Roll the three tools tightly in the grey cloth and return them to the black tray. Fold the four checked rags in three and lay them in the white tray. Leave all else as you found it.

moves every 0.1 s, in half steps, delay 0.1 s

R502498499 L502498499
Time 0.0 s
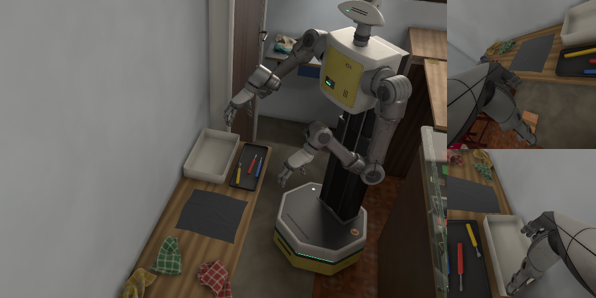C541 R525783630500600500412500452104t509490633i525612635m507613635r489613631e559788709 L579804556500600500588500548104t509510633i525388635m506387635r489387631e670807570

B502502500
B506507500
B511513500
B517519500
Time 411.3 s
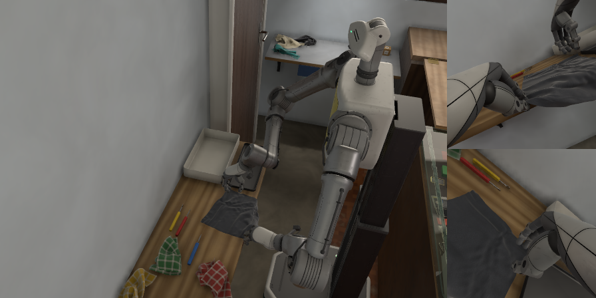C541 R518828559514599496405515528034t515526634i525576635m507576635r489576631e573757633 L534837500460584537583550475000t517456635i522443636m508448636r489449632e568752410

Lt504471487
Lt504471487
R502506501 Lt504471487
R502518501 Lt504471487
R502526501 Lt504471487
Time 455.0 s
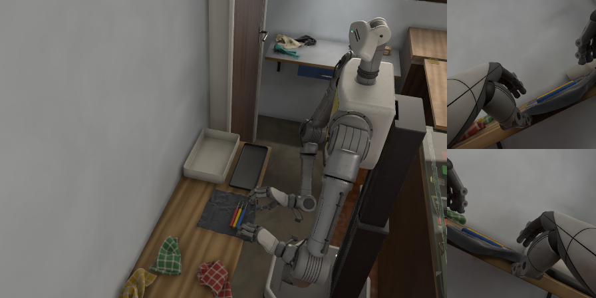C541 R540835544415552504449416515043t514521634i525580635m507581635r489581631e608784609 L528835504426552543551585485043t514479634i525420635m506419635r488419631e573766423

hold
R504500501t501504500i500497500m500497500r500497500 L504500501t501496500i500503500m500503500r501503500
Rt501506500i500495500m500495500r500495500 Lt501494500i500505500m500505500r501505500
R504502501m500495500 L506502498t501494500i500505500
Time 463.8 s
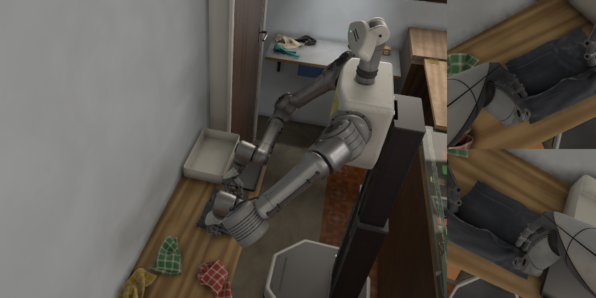C541 R521831551535588468414544526023t515531634i525570635m507570635r489570631e581765631 L507832508547588508586456474024t515469634i524430635m507430635r488430632e522723428

Ri500500501 Lt500499500m500501500
hold
Rt500499500i500501500m500501500r500502500 Lt500501500i500499500m500499500r500498500
R497496503t499496500i500504500m500504500r500505500 L497496503t499504500i500496500m500495500r500495500
R489494505t499494500i500506500m500506500r500506500 L487494506t499506500i500495500m500494500r500494500e487492514
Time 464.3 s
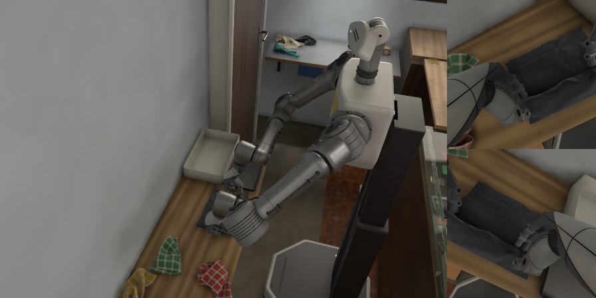C541 R521831551535588468414544526023t515531634i525570635m507571635r489571631e581764631 L507831508547588508586456474023t515469634i524429635m507430635r488429632e522722428

R481490507i500504500 L481492507t499504500e482486517
R476488511m500502500 L478490510
R476486511501500504500 L476486511499500504500
R480484509504498507500 L479482508500500508500
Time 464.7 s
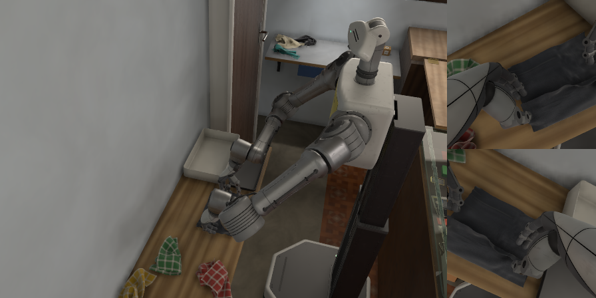C541 R516829553535588468414544526034t514526634i525575635m507576635r489576631e578763631 L502830510547588508586456474033t515474634i524425635m507424635r488424632e519720431

R484482510507498513500 L484478508500502516500
R487480514511498520500 L487478507500502523500
R488482516514498523500 L488480509501502527500
R485488514514498523500 L489484511501502527500
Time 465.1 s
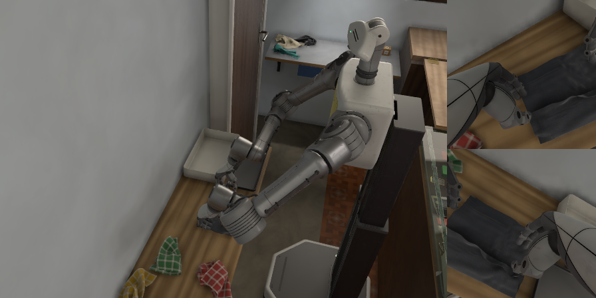C541 R512826556525593475409532527034t514525634i525575635m507576635r489576631e577762632 L498826512535594507591468473033t515474634i524425635m507424635r488424632e520721429

R483494515512498524500e498496501 L485492512501502527500
R481500515512498522500 L479500514500502525500
R480506518513498519500 L478508512500500523500
R480510518513500519500 L478510512498500523500
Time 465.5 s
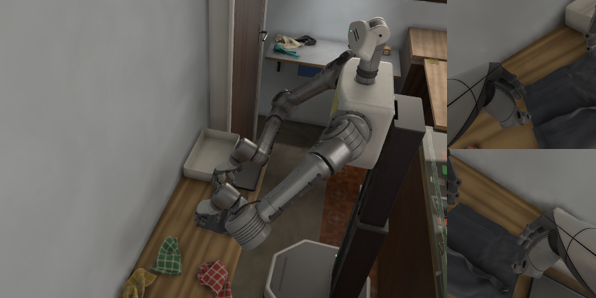C541 R506825560508599487405512528034t514525634i525575635m507576635r489576631e577761632 L492825514514599507595488472033t515474634i524425635m507424635r488424632e524728428

R483510515510500516500 L480510511499500521500
R487508512507500513500 L486508508500500516500
R492504508504500509500 L493504506501500510500
R499502504 L499502502
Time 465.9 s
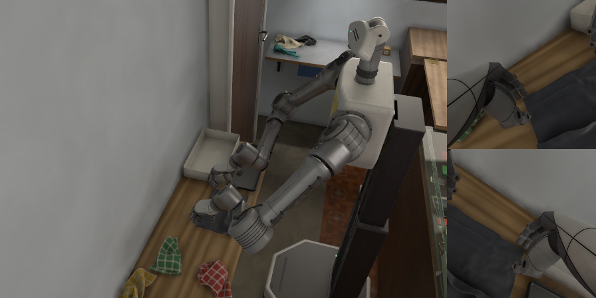C541 R502827562499600493404501528034t514525634i525575635m507576635r489576631e578762631 L488827516503600507596499472033t515474634i524425635m507424635r488424632e526733430

hold
L502498501
Lt500499500i500499500r500501500
R502498501500496500500t500503500i500499500m500499500r500499500 L502498501498504501500t500497500
R501500502500490500500t501508499i500496500m500498500 L501500502498512501500t500499500i500501500m500501500e491490504
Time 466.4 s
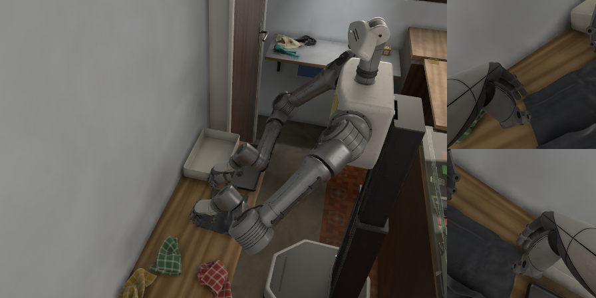C541 R502828563498600493404500528034t514525634i525575635m507576635r489576631e578763631 L487828516502600507596500472033t515474634i524425635m507424635r488424632e526734430

R501502502500484500500t500502500i500499500m500499500 L501500504501516502500
R500502500500480500500t500498500i500501500 L501500504501520502500t500501500
R500500500501476502500e486480518 L501502504498524501500
R500500500502472501500 L501502504498526501500
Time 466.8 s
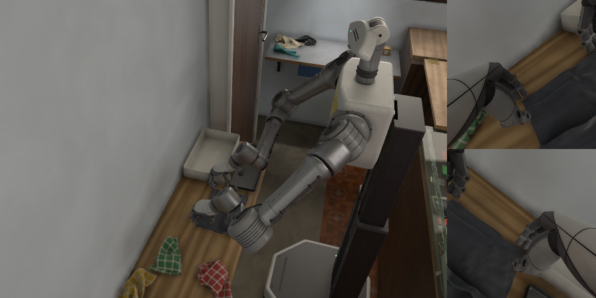C541 R502828563499600494402500518029t515529634i525574635m507574635r489575631e578761633 L487828517502600506592501461031t515473634i524425635m507425635r488424632e526732430

R498502501502470499500 L502502506500530500500
R498504501500468500500 L500502506500532500500
R499504502500466500500 L499502504501534502500
R499502502500466500500 L501502504499536502500e484484510
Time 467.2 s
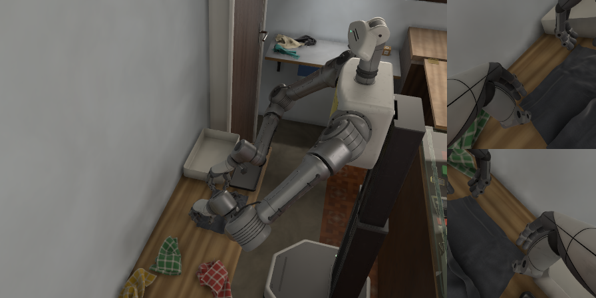C541 R501829562500600495400500495032t515527634i525575635m507574635r489575631e575756638 L487829518503600504581500441031t515473634i524426635m507425635r488424632e524729430

R500502500500464500500 L500502506499536502500
R498504501501462502500e475466515 L500504506500536500500
R498504501501462502500 L500504506500538500500
R498502501500462500500 L500504506501538502500
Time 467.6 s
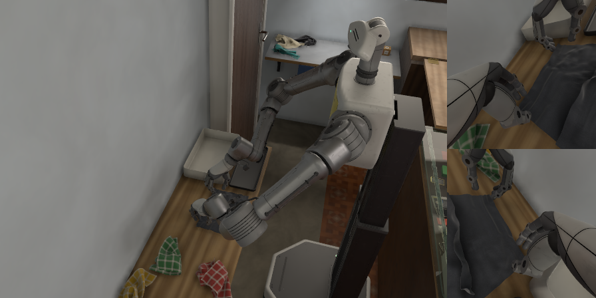C541 R500831562500600497405499468032t515527634i525575635m507574635r489575631e571750642 L486830519502600503562501421031t515473634i524426635m507425635r488424632e521726432

R498502501500464500500 L500502506501536502500
R498504501501464502500 L501504504498536501500
R498504501501464502500 L500502506499536502500
R498502501500464500500 L502502506501536502500
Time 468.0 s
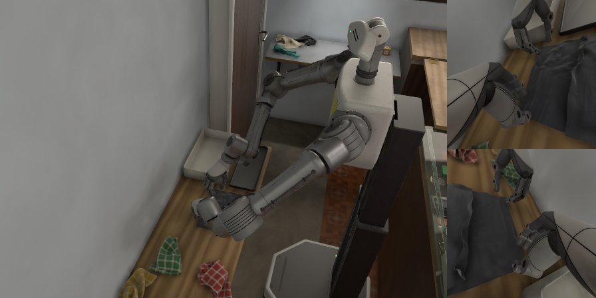C541 R499832562500600498418499442032t515527634i525575635m507574635r489575631e565742643 L486832520502600502537501407031t515473634i524426635m507425635r488424632e518724435

R500502500500466500500 L501502504500532500500
R500502500500470500500 L501504504500530500500
R500502500500472500500 L500502506501528502500
R499502502501474502500 L499500504501526502500
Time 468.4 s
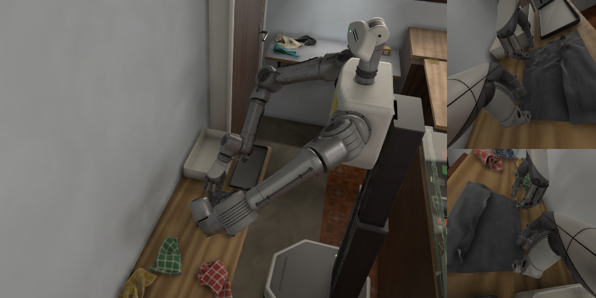C541 R499833562500600498436499423032t515527634i525575635m507574635r489575631e558734641 L485833521501600502512502401031t515473634i524426635m507425635r488424632e515723439

R500500500501478502500 L503502503500524500500
R502500499500482500500 L503502503500520500500
R502500501500484500500 L501500504498514501500
R501500502500488500500 L501498504498510501500
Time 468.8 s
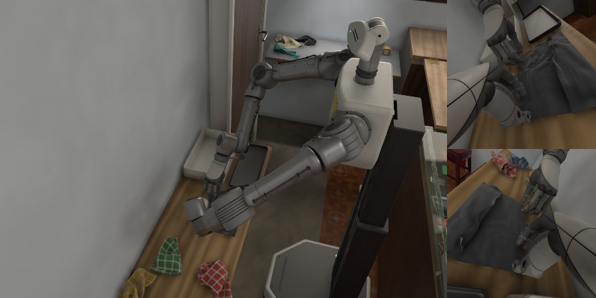C541 R498834562499600499450499413032t515527634i525575635m507574635r489575631e552727637 L485834521500600502494502400031t515473634i524426635m507425635r488424632e514724443

R502498501500494500500 L501498502500506500500
hold
L504498501
hold
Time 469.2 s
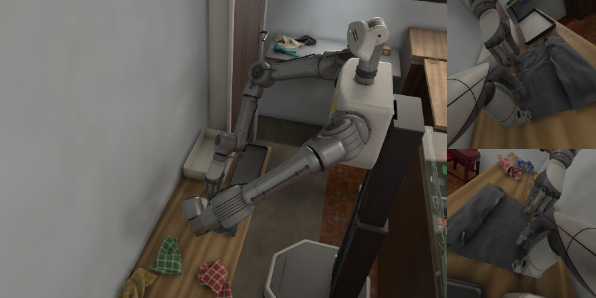C541 R498834562499600499455499411032t515527634i525575635m507574635r489575631e550725636 L485834521500600502489502401031t515473634i524426635m507425635r488424632e513723445

hold
hold
R502506499 L502506501
R501512498498500501500 L503512503
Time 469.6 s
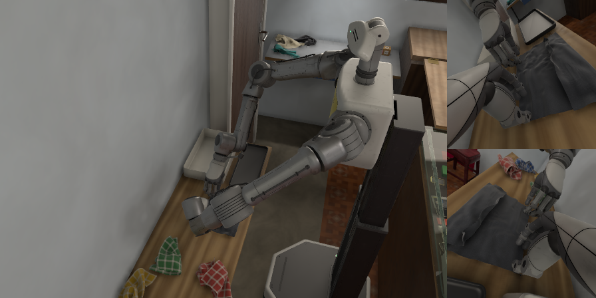C541 R498834562499600499455499411032t515527634i525575635m507574635r489575631e550725636 L485834521500600502489502401031t515473634i524426635m507425635r488424632e513723445

R501514498 L503514503
R503512497 L503510503
R504508499 L503504503
L502502501
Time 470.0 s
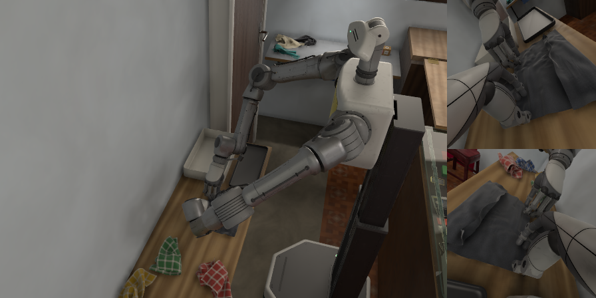C541 R498837561499600498455498411032t515526634i525575635m507574635r489575631e550728634 L485837522501600502489502401032t515474634i524426635m507425635r488424632e513726446

hold
Rt500500501
Ri500498500m500498500r500498500 Lt500499500m500502500r500502500
R503504497t501504500i500495500m500495500r500495500 L503502503t501495500i500503500m500505500r500506500
R501504496t501505500r500495500 L502502506m500505500
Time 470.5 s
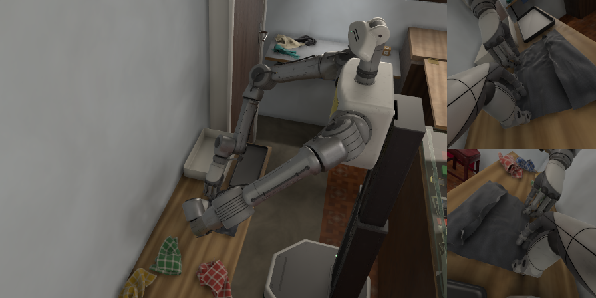C541 R498837561499600499455498411031t515526634i525574635m507573635r489574631e550728634 L485837522500600502489502401031t515473634i524426635m507426635r488426632e513726446

R501504496t501506500i500495500m500495500r500495500 L502502508i500504500m500505500r500506500
R501504496i500495500m500495500r500495500 L502502508t501495500i500503500m500505500r500506500
R501504496t501506500i500495500m500495500r500495500 L504502507i500504500m500505500r500506500
R501504496t501507500i500495500m500495500r500495500 L504502507t501495500i500504500m500505500r500506500
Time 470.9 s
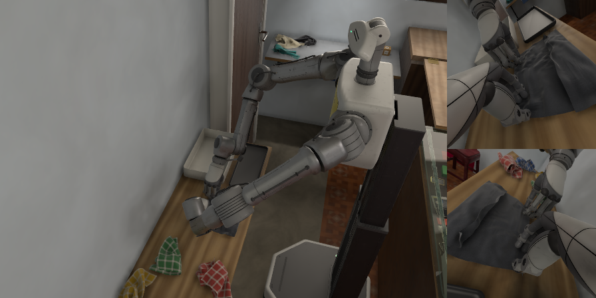C541 R497837560499600499455498411022t515529635i525567636m507567635r489567631e549727632 L485837523500600501489501401021t515469634i524430635m507433635r488434632e513726447

R501504496t501507500i500495500m500495500r500495500 L504502507t501495500i500504500m500505500r500506500
R501506496t501508499i500495500m500495500r500495500 L504502507t501495500i500504500m500505500r500506500
R501506496t501508499i500494500m500495500r500495500 L503502505t501495500i500504500m500505500r500506499
R500506494t502509499i500494500m500495500r500495500 L502502506t501494500i500504500m500505500r500506499
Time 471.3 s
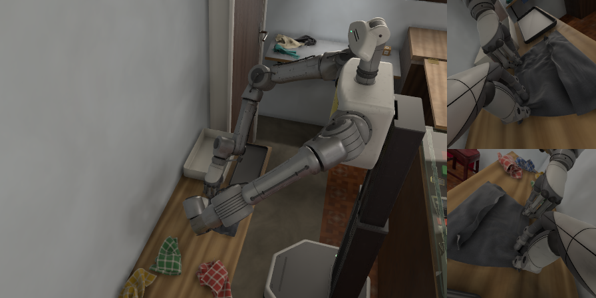C541 R497837559499600499455499411010t516534635i525561636m507560635r489561631e549727632 L486837524500600502489502401011t516465635i524435635m507440636r488442632e513726448

R500504494i500494500m500495500r500495500 L502504508t501494500i500504500m500506500r500506500
R500504494t501506500i500494499m500495500r500495500 L504504507t501494500i500504500m500506500
R501504496t501506500i500495499m500494500r500494500 L503504505t501494499i500504500m500506499
R501504496t501506500 L503504505t501493499i500504500
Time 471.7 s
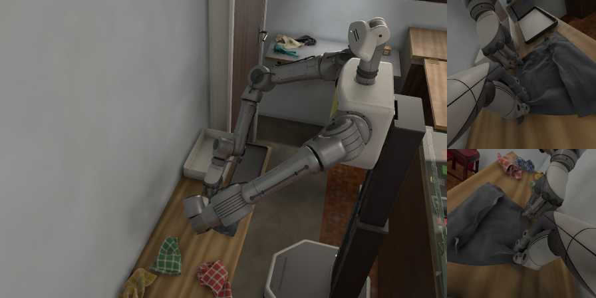C541 R496837558499600498455498411000t517539635i525554636m507554636r489555632e549728630 L485837526500600502489502401000t517460635i525440635m507446636r488448632e512726449

Rt502509499 L503504505t501496499i500505500
Rt501510497i499496498m500497498 Lt501497499i500505500
Rt502518494i498492497m499495497 Li500505499
Rt503525490i497489495m499493496 Lt501492498i499503499
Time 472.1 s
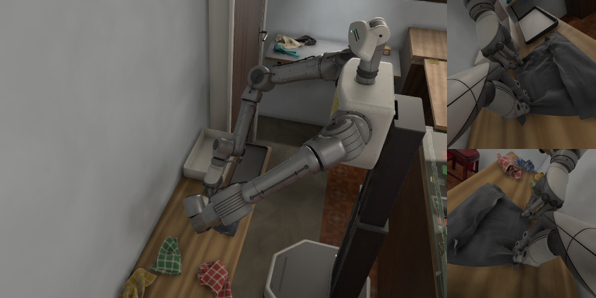C541 R496836557499600498455498411000t517540636i525552635m507552636r489551632e548727630 L486837526500600502489502401000t517460635i525445636m507447636r488449632e512726449

Rt503527490i496489495 Lt502484495i499505497m499505498
Rt503526490 Lt503477492i498509496m499507497
Rt503526491 L502502501t503476491i498510495m499507496
R501500502t503525490 L502498501t503477491
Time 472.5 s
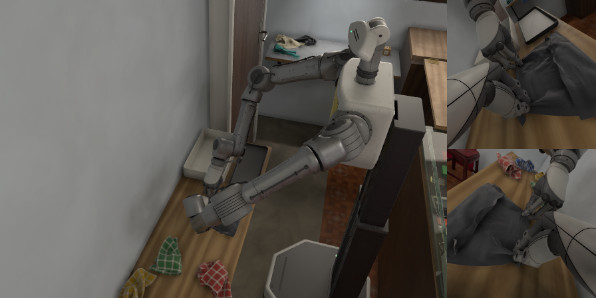C541 R496837557499600498455498411000t517541635i524554635m506551636r489551632e548728630 L486837526500600502489502401000t517459635i525446635m507447636r488449632e512726449

R501496502t503525490i498486494 L501494502t503477491
R499492502t503525490 L497490503t503477491
R497488503t503525490 L497486503t502478491
R495488503t503525490 L495488503t502478491
